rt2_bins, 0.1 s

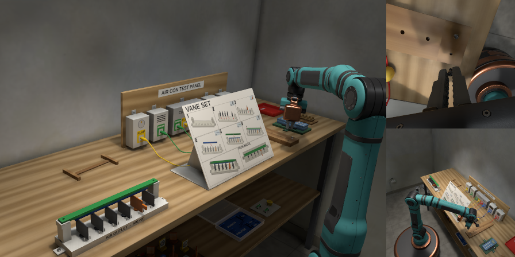R 512 -346 92, 0 1 -100, -86 -52 0, 8. Base. Camera -306 1039 649, 67 -65 -36, -67 -74 6

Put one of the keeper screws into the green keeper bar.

0 123 150 131 128 128 128 255 128 128 128
